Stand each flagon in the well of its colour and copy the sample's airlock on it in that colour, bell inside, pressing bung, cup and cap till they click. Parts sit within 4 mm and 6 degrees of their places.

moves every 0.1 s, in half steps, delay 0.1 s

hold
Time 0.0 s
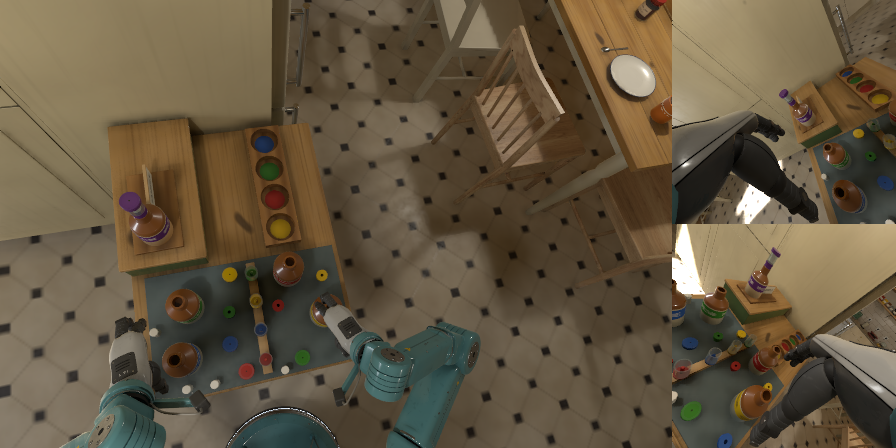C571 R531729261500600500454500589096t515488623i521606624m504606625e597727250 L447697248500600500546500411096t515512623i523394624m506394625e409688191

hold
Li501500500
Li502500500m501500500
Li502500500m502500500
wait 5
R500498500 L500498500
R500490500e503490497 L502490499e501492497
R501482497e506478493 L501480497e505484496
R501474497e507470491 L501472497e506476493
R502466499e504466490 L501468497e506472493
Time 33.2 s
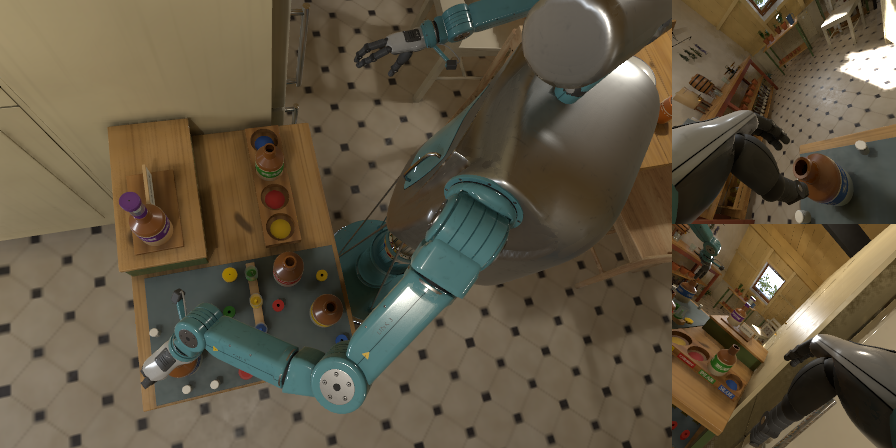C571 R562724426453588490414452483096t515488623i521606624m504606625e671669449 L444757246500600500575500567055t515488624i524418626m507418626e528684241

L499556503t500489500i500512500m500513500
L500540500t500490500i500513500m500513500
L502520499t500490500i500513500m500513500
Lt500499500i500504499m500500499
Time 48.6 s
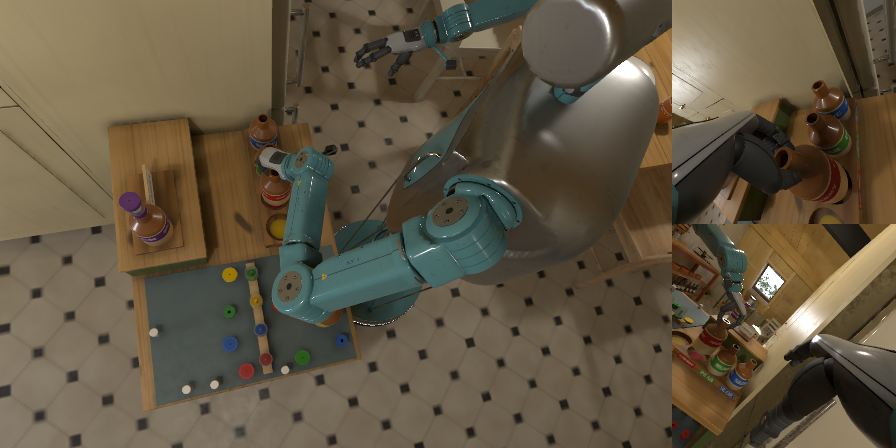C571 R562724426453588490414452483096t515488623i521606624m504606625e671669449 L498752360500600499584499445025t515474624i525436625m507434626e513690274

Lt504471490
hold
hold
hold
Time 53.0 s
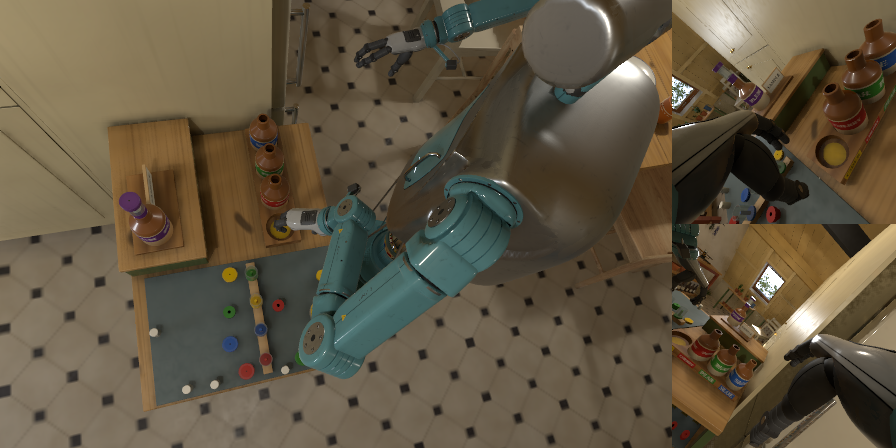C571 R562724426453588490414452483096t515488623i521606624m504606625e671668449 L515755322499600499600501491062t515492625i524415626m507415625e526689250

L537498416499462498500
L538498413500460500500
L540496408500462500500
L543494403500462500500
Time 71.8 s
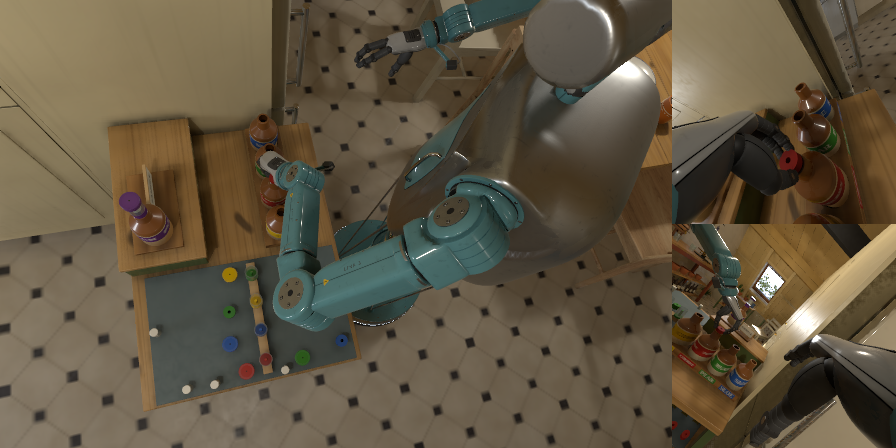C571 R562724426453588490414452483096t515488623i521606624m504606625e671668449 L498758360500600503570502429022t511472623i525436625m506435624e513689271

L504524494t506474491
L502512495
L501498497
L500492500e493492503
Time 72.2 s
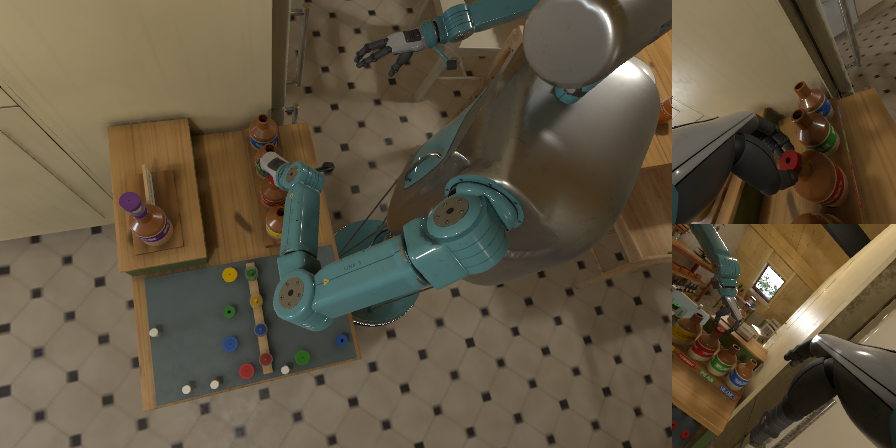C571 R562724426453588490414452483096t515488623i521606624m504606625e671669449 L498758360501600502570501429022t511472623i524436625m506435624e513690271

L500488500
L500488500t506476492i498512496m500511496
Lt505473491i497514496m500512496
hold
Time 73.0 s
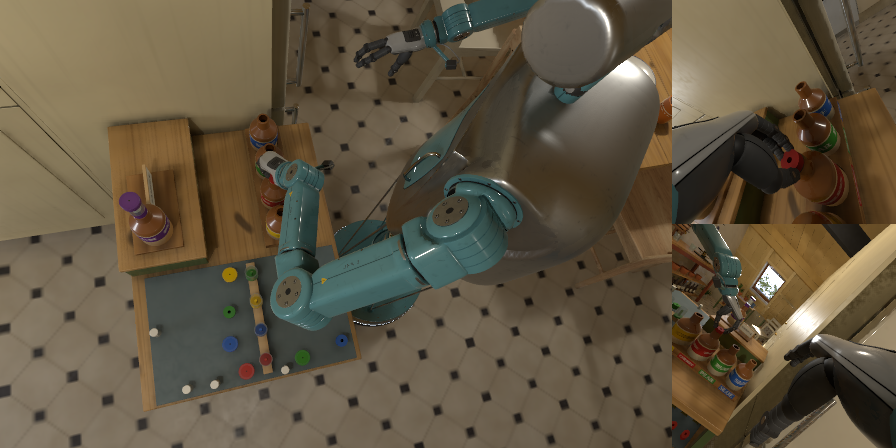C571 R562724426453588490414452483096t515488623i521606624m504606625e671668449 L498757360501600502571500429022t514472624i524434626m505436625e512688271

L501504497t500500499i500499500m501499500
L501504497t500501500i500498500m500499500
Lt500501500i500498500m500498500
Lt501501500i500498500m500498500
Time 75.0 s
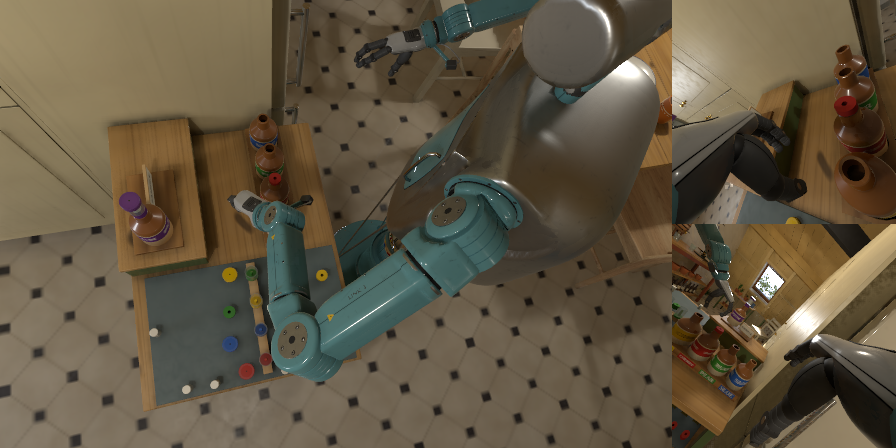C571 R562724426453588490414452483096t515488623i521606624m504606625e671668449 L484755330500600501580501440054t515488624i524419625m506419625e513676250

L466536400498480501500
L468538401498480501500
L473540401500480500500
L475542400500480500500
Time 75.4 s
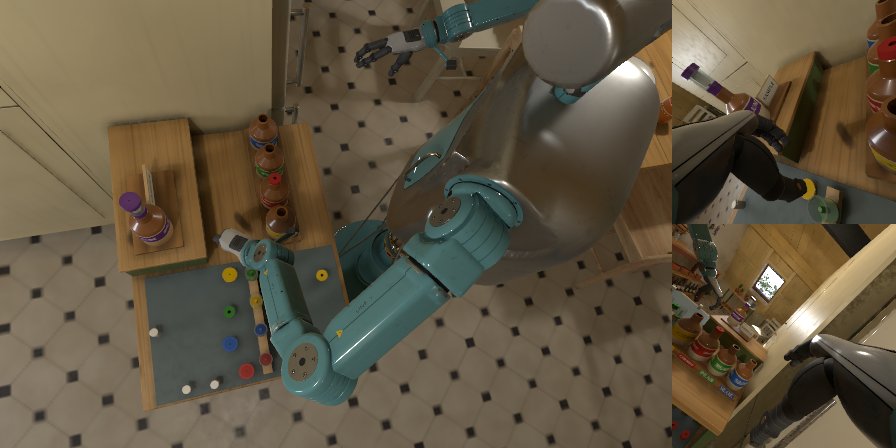C571 R562724426453588490414452483096t515488623i521606624m504606625e671668449 L476763309500600501588500452054t515488624i524419625m506419625e517671242

L477546401498482501500
L480548402498484501500
L484552407498486501500
L488558418500488500500e513522501
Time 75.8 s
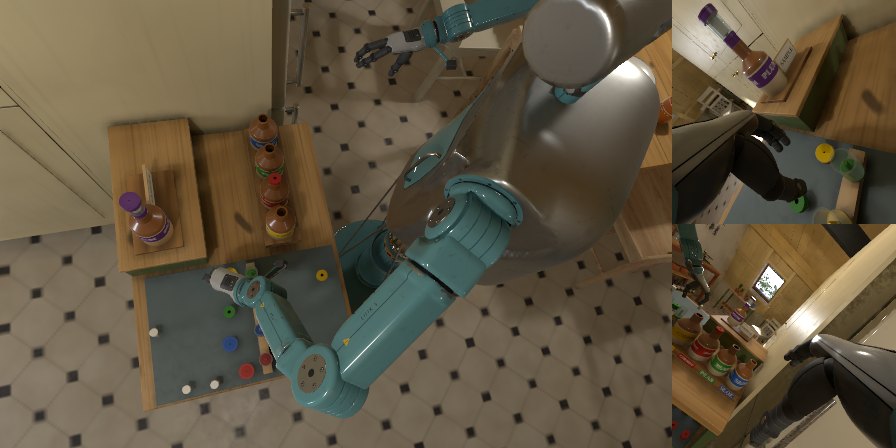C571 R562724426453588490414452483096t515488623i521606624m504606625e671668449 L472772288500600500593500464054t515488624i524419625m506419625e521671238

L493558434500492500500e514530507
L497548460
L499532481498498501500
L500516496
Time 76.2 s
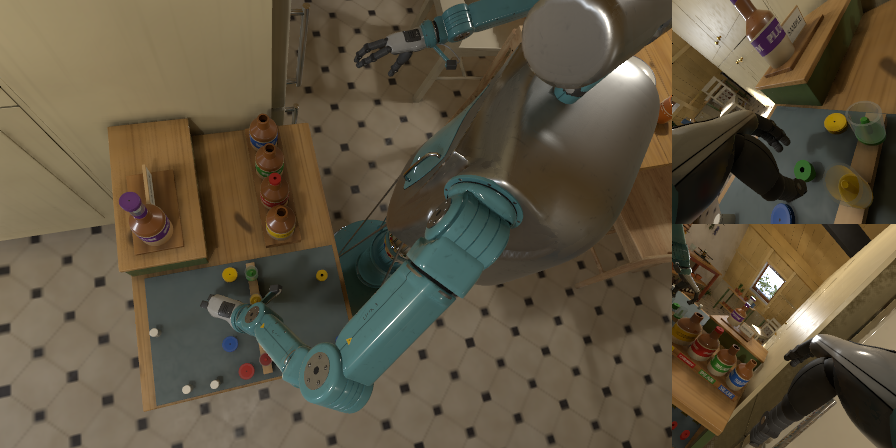C571 R562724426453588490414452483096t515488623i521606624m504606625e671668449 L470784276500600500595500468054t515488624i524419625m506419625e525678239

hold
hold
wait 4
L498498501
hold
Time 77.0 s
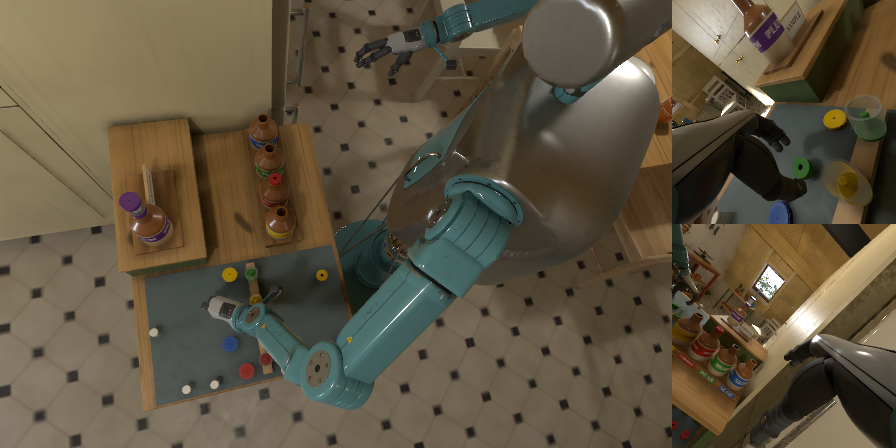C571 R562724426453588490414452483096t515488623i521606624m504606625e671668449 L470784276500600500595500469054t515488624i524419625m506419625e525678239

hold
hold
L500520500t500495500i500505500m500504500
L498538501t500489500i500510500m500510500
L500542500t500488500i500512500m500512500
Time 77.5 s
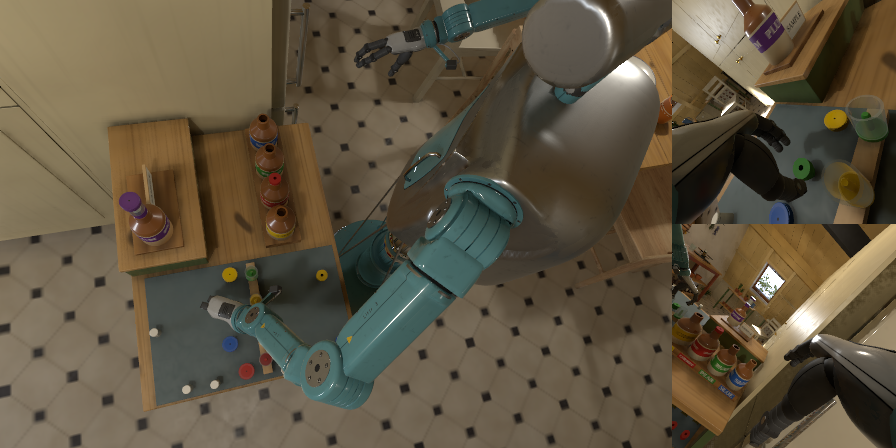C571 R562724426453588490414452483096t515488623i521606624m504606625e671668449 L470785276500600500595500469052t515487624i524420625m506420625e525679240

L500532500t500489500i500512500m500512500
L502518499t500490500i500511500m500512500
L500506500t500491500i500510500m500510500
Lt500500499i499500500m500501500
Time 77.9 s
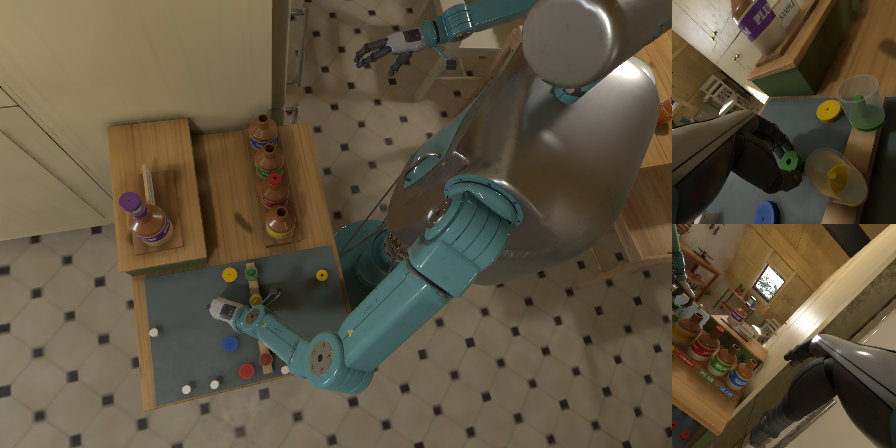C571 R562724426453588490414452483096t515488623i521606624m504606625e671668449 L470792276500600500595500469025t515475625i524435625m506434626e527686244

Lt501489496i499502498m500504497
Lt502477493i498507497m499509495
Lt503471490i498512496m499513494
Lt503473491
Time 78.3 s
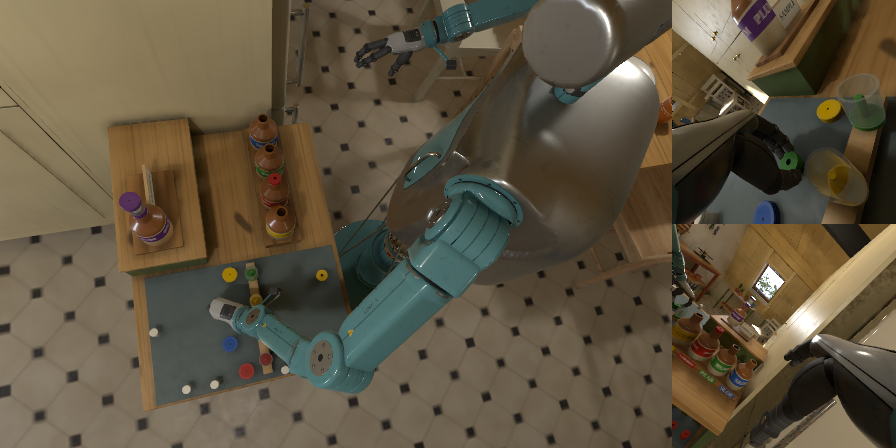C571 R562724426453588490414452483096t515488623i521606624m504606625e671668449 L470792276500600500595500469023t515473624i524436625m506435625e527686244

Li498514496m500515494
hold
L499490503i498513496
L500472504
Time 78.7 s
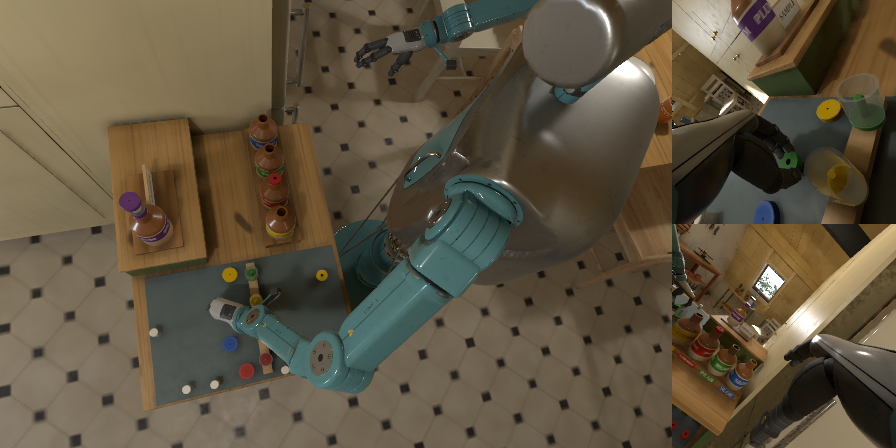C571 R562724426453588490414452483096t515488623i521606624m504606625e671668449 L470792276500600500595500469022t515473624i524437625m507435625e527685244

L501450519
L508430542500498500500
L515424563
L520428580501498497500
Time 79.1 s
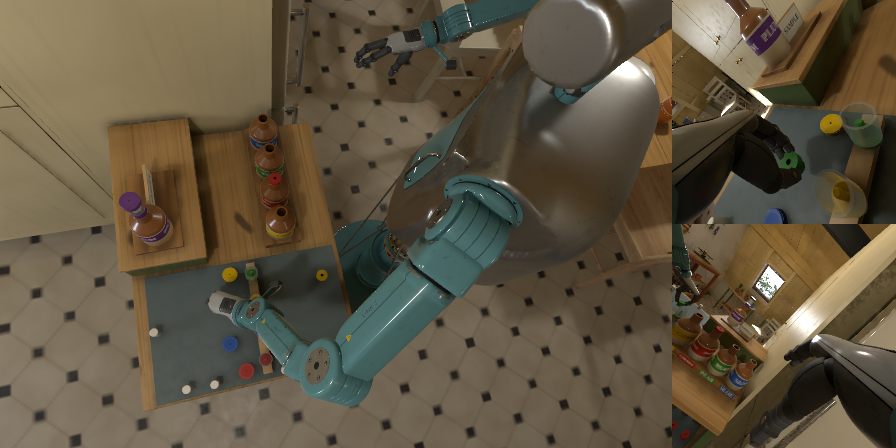C571 R562724426453588490414452483096t515488623i521606624m504606625e671668449 L470783281499600500595501469022t515473624i524437625m507435625e524678240

L522436591501496497500
L522442597
L522448601500496500500e480510525
L522452603500496500500
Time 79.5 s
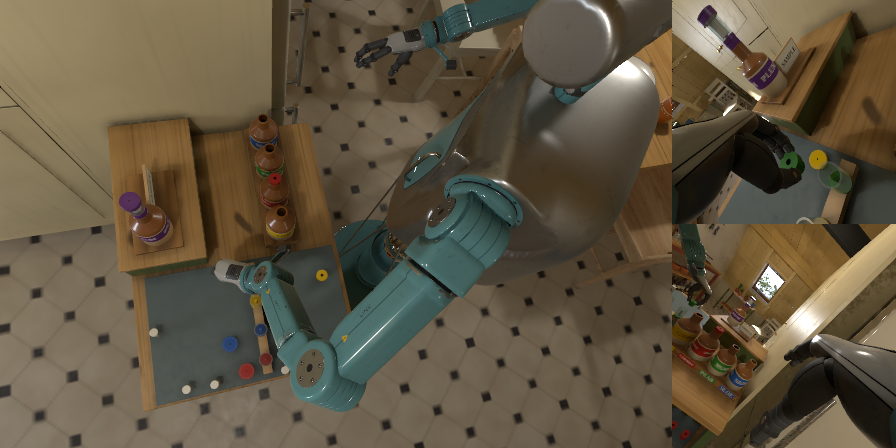C571 R562724426453588490414452483096t515488623i521606624m504606625e671669449 L476767301500600500596500472022t515473624i524437625m507435625e519674242

L521454606500496500500
L521456606500496500500
L521460606500496500500
L524462607500496500500
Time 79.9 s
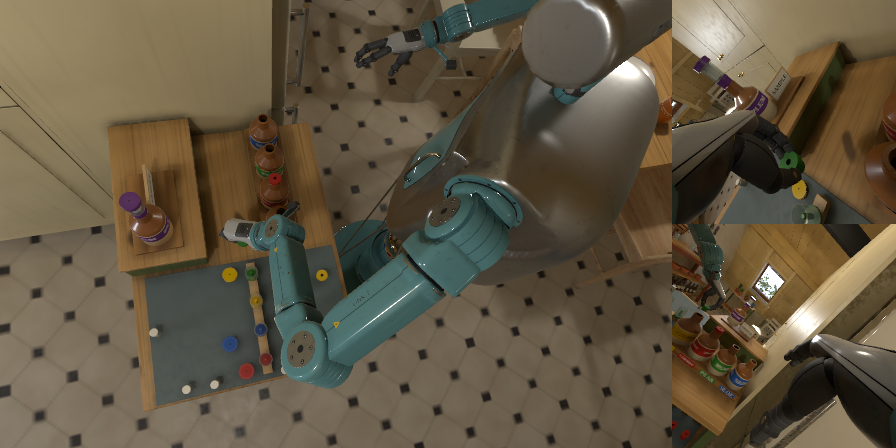C571 R562724426453588490414452483096t515488623i521606624m504606625e671669449 L480758323500600500597500475022t515473624i524437625m507435625e516682252

L523462609500496500500e484538582
L523466609500496500500e485534590
L522468608500496500500e490532597
L525472609500496500500e496532601
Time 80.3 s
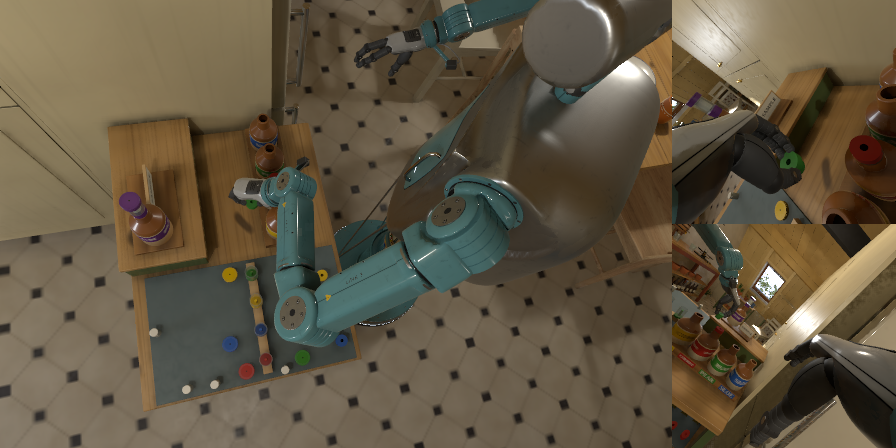C571 R562724426453588490414452483096t515488623i521606624m504606625e671668449 L485751343500600500597500478022t515473624i524437625m507435625e514688266

L525474609500496500500e498526607
L525478611500496500500e504518611
L522486608e509510607
L520496598
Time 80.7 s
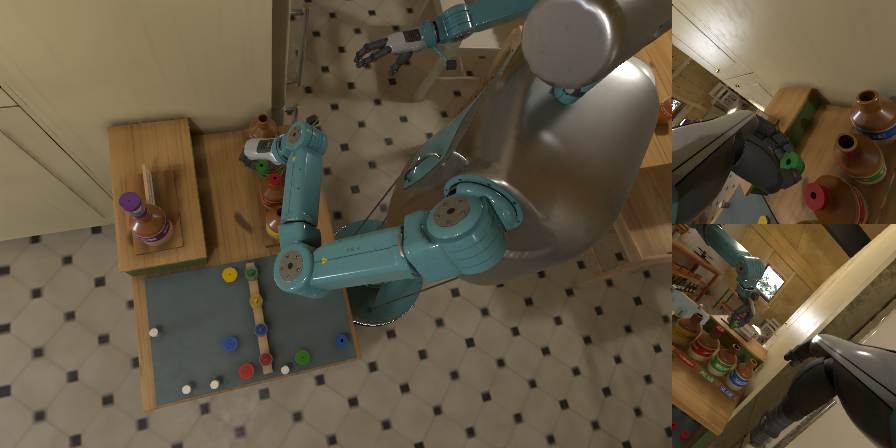C571 R562724426453588490414452483096t515488623i521606624m504606625e671669449 L490746366500600500598500481022t515473624i524437625m507435625e514693288

L517508573
L511518543
L506520519
L500512506502498499500
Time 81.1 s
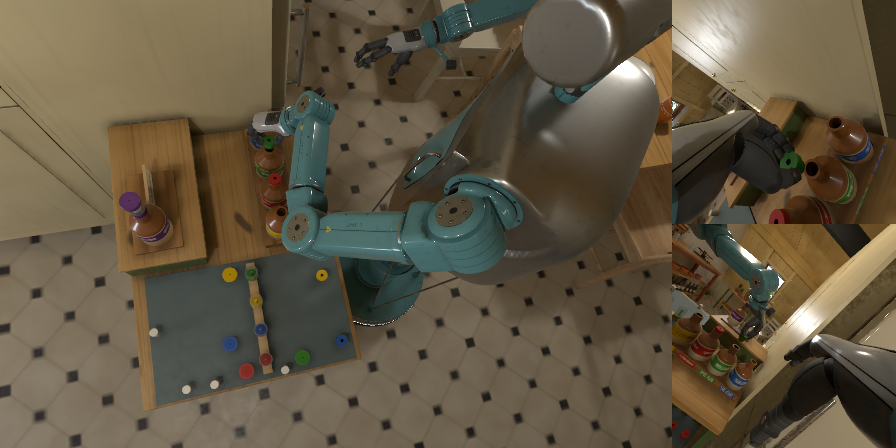C571 R562724426453588490414452483096t515488623i521606624m504606625e671669449 L494747382500600499598500481022t515473624i524437625m507435625e517694304

hold
hold
hold
hold
hold
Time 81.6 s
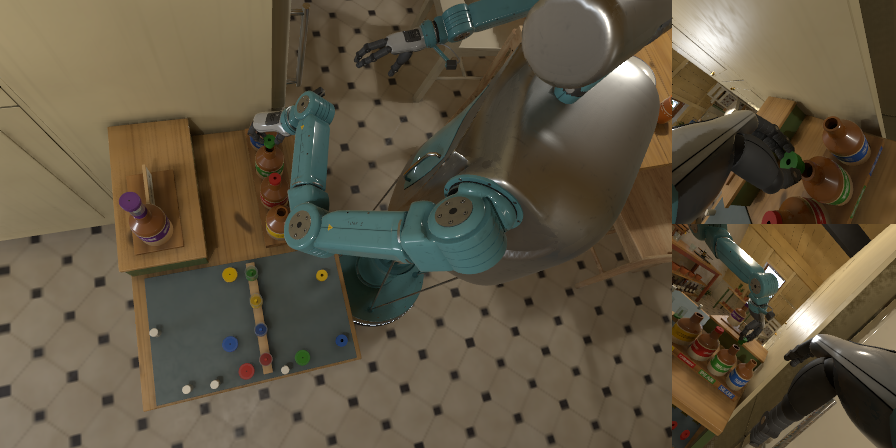C571 R562724426453588490414452483096t515488623i521606624m504606625e671669449 L494748383501600500598499482022t515473624i524437625m507435625e518695305

hold
L503516501500500504500
L503530503499500507500
L503530503498500505500
L501522502
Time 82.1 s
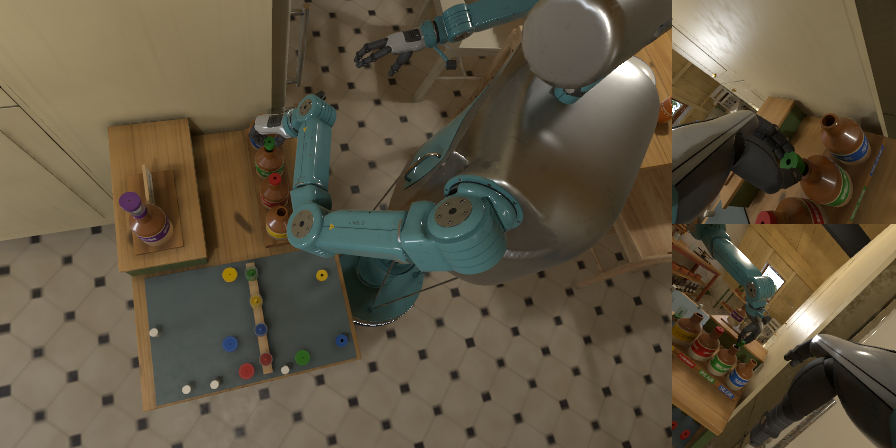C571 R562724426453588490414452483096t515488623i521606624m504606625e671669449 L494753383497600499598502482022t515473624i524437625m507435625e520696306

L500518500t502473490
L500514500
hold
L500502500
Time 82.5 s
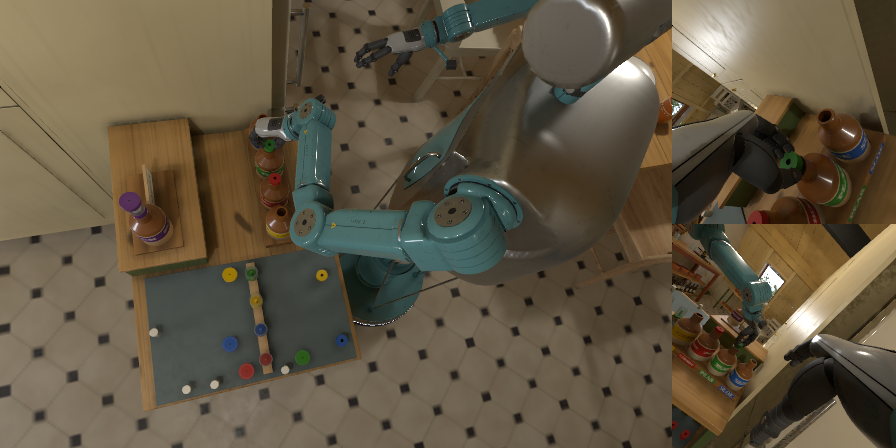C571 R562724426453588490414452483096t515488623i521606624m504606625e671669449 L494756383497600499598503482022t515473624i524437625m507435625e521697306

hold
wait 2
L500500500500516500500
L500500500500532500500
L500500500500540500500e474486467
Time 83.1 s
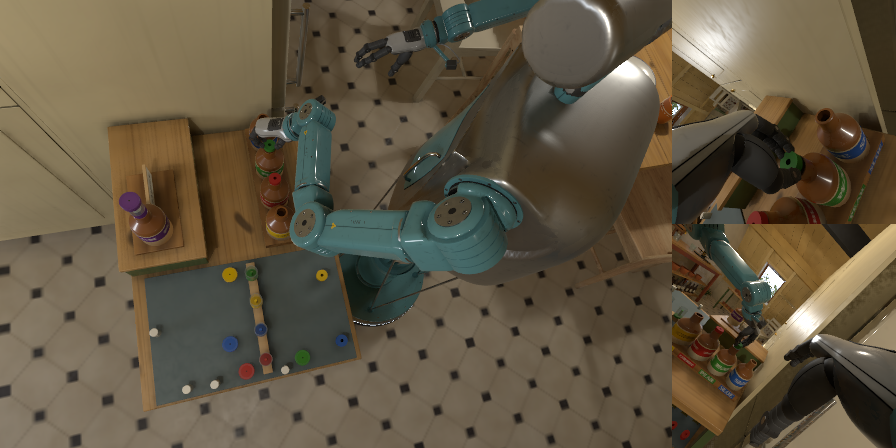C571 R562724426453588490414452483096t515488623i521606624m504606625e671669449 L494756383497600499597503478022t515473624i524437625m507435625e520697305

L500500500500540500500
L500500500500540500500
L500498500500540500500
L499500498499540498500
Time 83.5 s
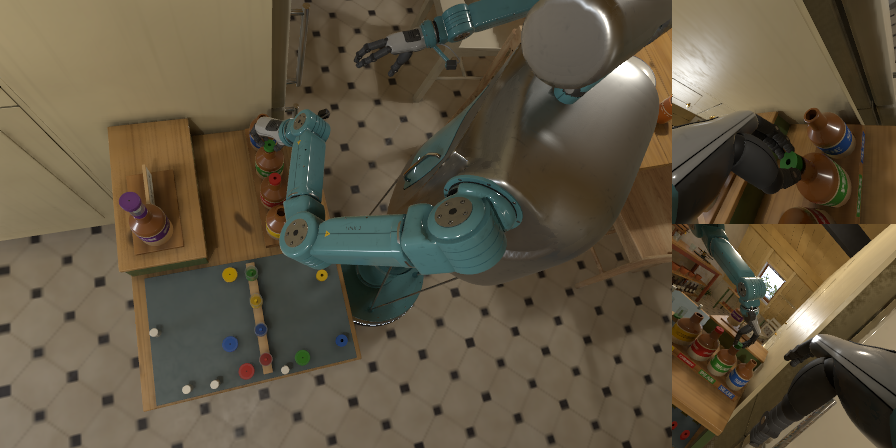C571 R562724426453588490414452483096t515488623i521606624m504606625e671669449 L494756383497600500587503451022t515473624i524437625m507435625e515694299

L500500500499538498500
L500502500502526499500
L500506500502512499500
hold
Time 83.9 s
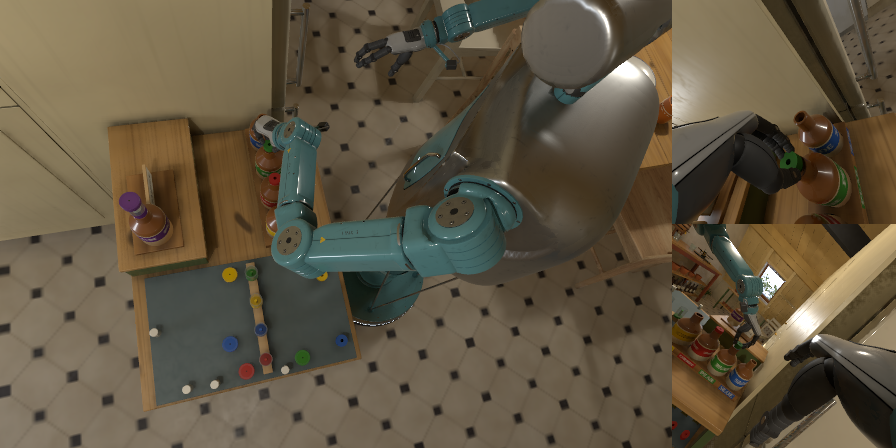C571 R562724426453588490414452483096t515488623i521606624m504606625e671669449 L494756383497600501572502430022t515473624i524437625m507435625e512691294

hold
hold
hold
L500500500500516500500
L500500500500532500500
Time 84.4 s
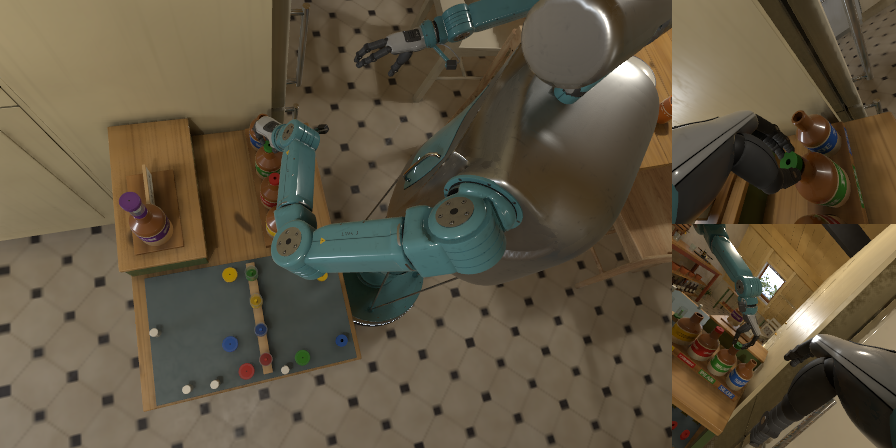C571 R562724426453588490414452483096t515488623i521606624m504606625e671669449 L494757383497600501571502429022t515473624i524437625m507435625e512691294

L499500498500540500500e477472490
L500500500500540500500
L497500499500538500500
L500500500500540500500
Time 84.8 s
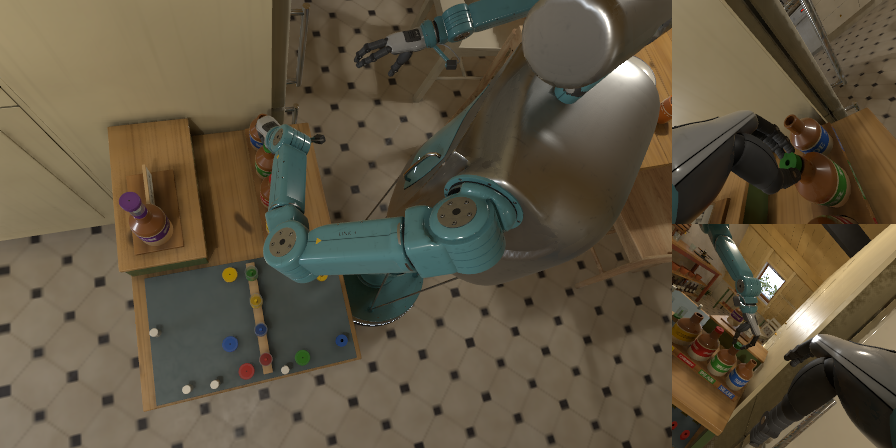C571 R562724426453588490414452483096t515488623i521606624m504606625e671668449 L494757383497600501547503412021t516473624i524438625m507435625e507685292

L500500500499540498500
L500500500499538498500
L500500500500526500500
L500500500500512500500
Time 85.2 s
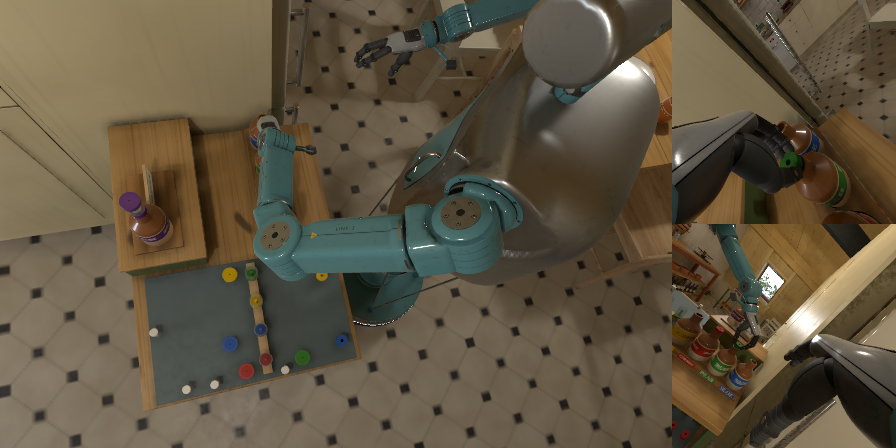C571 R562724426453588490414452483096t515488623i521606624m504606625e671668449 L494757383498600502524502403021t518473624i524437625m507436625e504680293

L500500500500504500500
Lt497474491m499514494
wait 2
L500500500500502500500
hold
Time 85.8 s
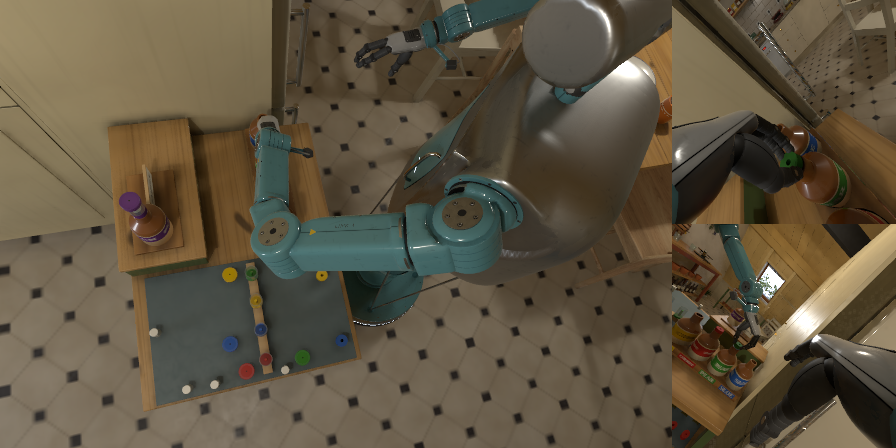C571 R562724426453588490414452483096t515488623i521606624m504606625e671668449 L494757383498600502519502402021t519473624i524437625m506436625e503679293

L500506500t496473490i498511496
L501512497
L503516497t495474490m499513494
L502522495
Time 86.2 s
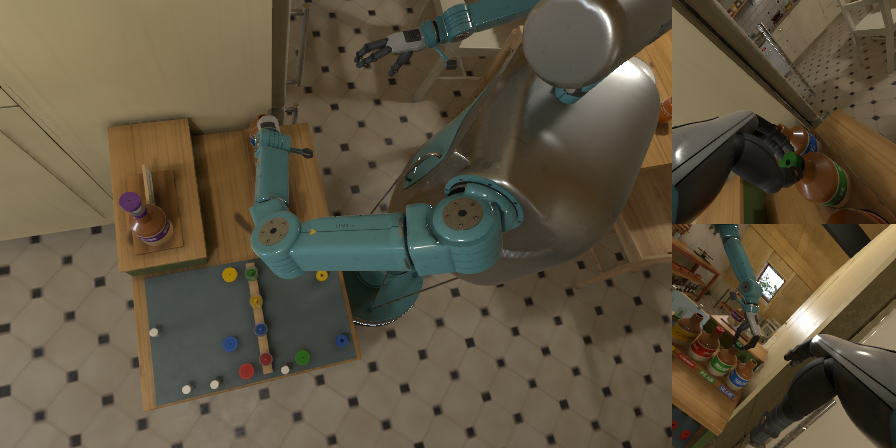C571 R562724426453588490414452483096t515488623i521606624m504606625e671668449 L494757383498600502518503402021t518473624i524437625m506436625e503679293

L502524495
L501526493
L501526493
L502518495
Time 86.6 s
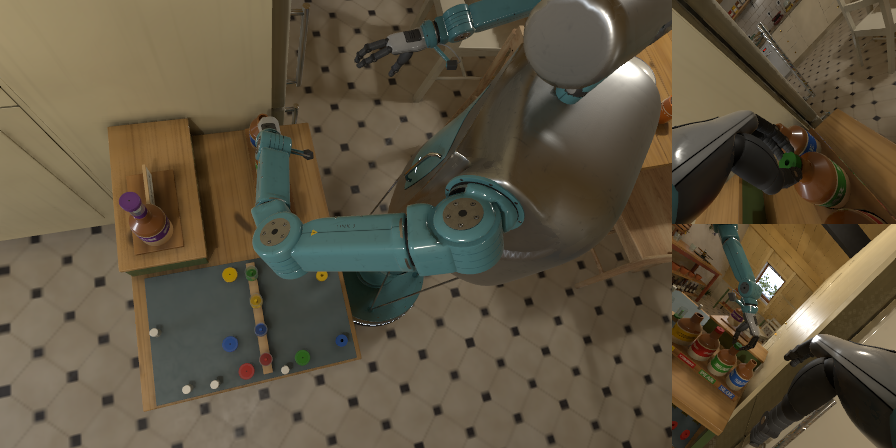C571 R562724426453588490414452483096t515488623i521606624m504606625e671668449 L495758383498600503518503402021t517473624i523438625m505436625e503680293

L498504496t501473491i498512496
L497494499
L496490502
L496488502
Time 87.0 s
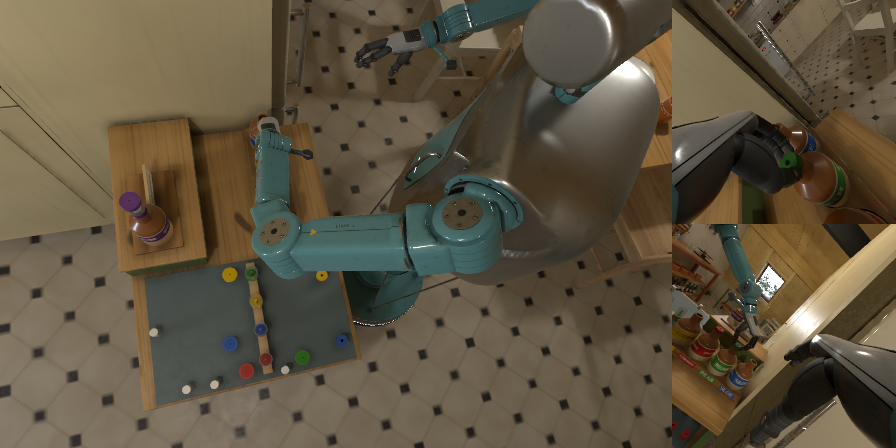C571 R562724426453588490414452483096t515488623i521606624m504606625e671669449 L494758383498600502518502402021t518472624i523437625m505436625e503679293

hold
hold
hold
hold
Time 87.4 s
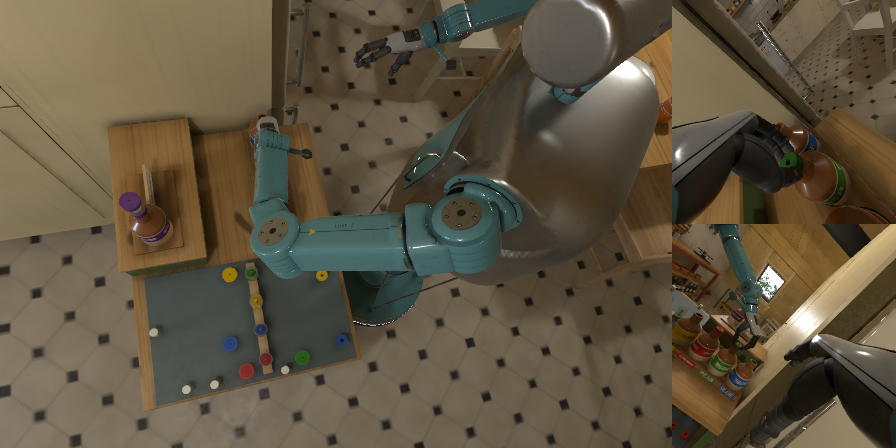C571 R562724426453588490414452483096t515488623i521606624m504606625e671668449 L494757383498600502518502402021t518472624i523437625m505436625e503679293

hold
L500498500t500486496i499507498m500507497
L500502500t500501500i500501500m500501500
L500502500i500499500m500499500
Lt500501500i500498500m500498500
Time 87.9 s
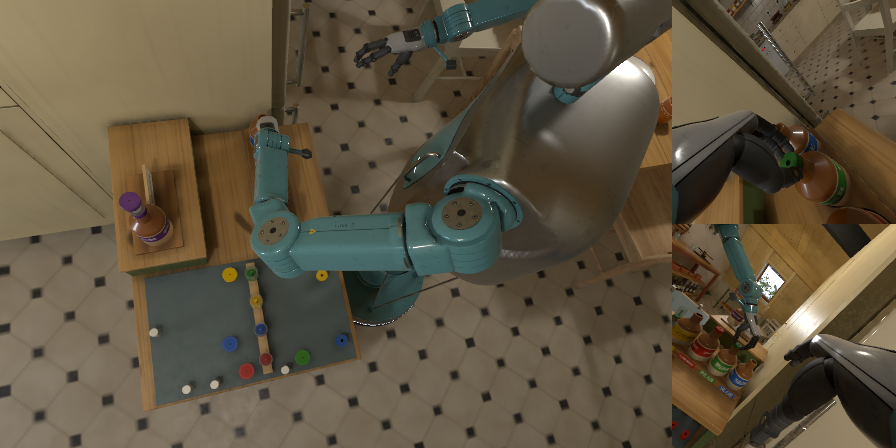C571 R562724426453588490414452483096t515488623i521606624m504606625e671668449 L494757384498600502518502402023t518474624i523436625m505435625e503679293

Lt500501500i500498500m500498500
Lt499502500i500497500m500497500
Lt498505500i500493500m500494500
L501502497t497505500m501495500
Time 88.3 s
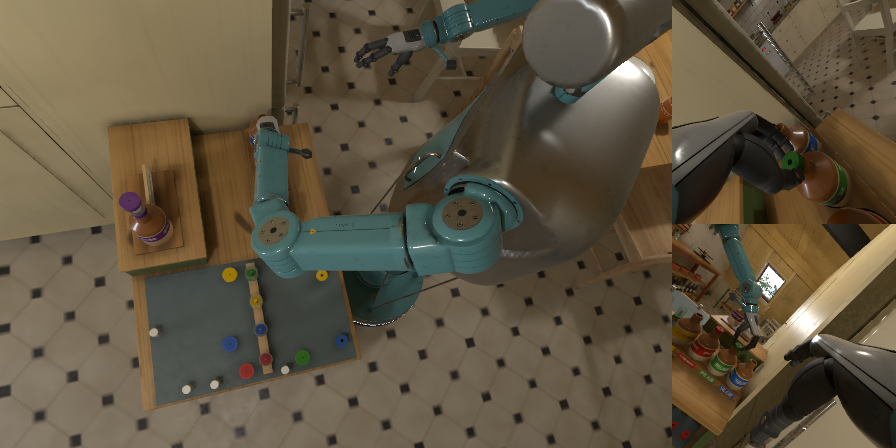C571 R562724426453588490414452483096t515488623i521606624m504606625e671668449 L494757384498600502518503402028t518476624i524433625m505433626e503679293

Lt498503500
L502500499i500498500m501498500
L500486500t499506500i500493500m500493500
L501470497t499508500i500492500m500491500e488482492
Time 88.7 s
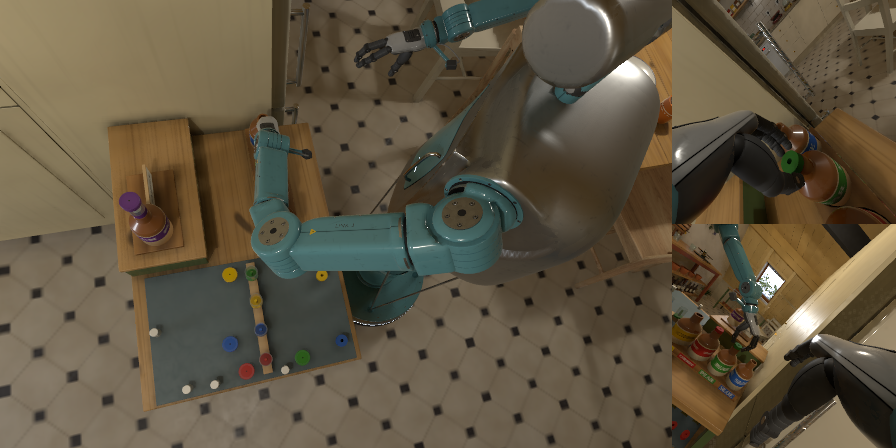C571 R562724426453588490414452483096t515488623i521606624m504606625e671668449 L494757383498600502518502402038t516480624i524427625m506427626e503679293

L510462487500498500500
L523466471500496500500t500503500i500497500
L542478444499490498500
L555492424499484498500
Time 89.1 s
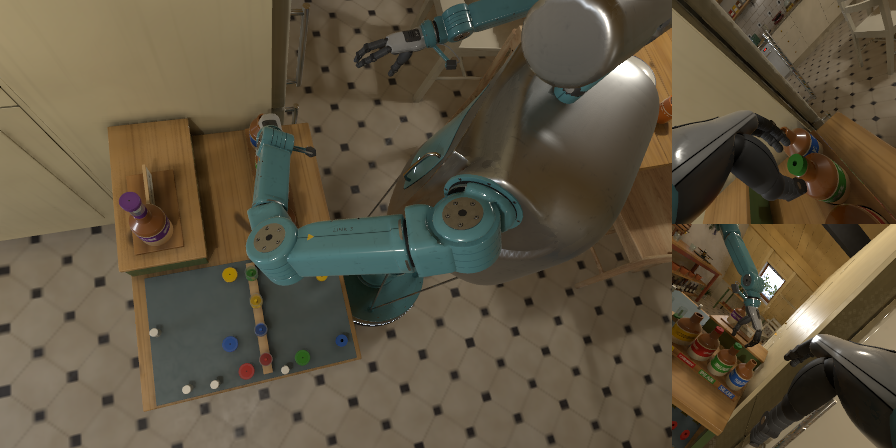C571 R562724426453588490414452483096t515488623i521606624m504606625e671669449 L496751380498600502519502402053t515488624i524420625m506419626e501676288

L561504411500478500500
L559512405500474500500
L558518403499472498500
L555522402499470498500e541510421
